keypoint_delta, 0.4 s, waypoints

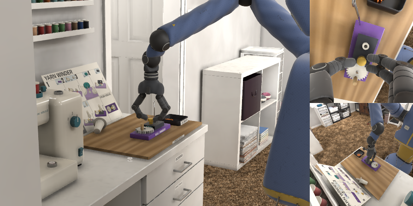R -15 572 2064, 0 100 0, 97 1 -26, 26, tips 0 -25 158, 15 23 160, -15 23 160. Camera 1426, 0 23 97, 100 0 0

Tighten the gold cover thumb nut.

R500500501510499463490499533t500500500i500500500m500500500
